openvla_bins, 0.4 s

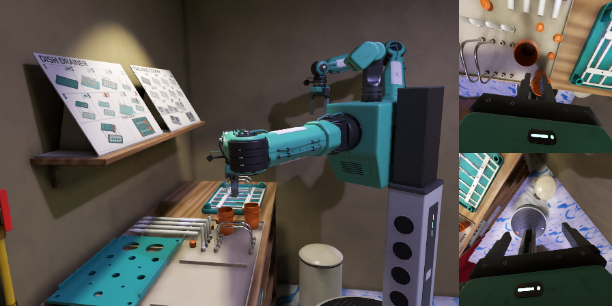R 447 -208 1620, 4 98 19, 75 -16 64, 110. L 21 154 1251, 4 98 20, 20 -20 96, 22. Base. Camera 546, -4 -98 -19

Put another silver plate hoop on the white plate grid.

128 128 128 128 128 128 255 123 153 55 127 126 128 51 128 128 128
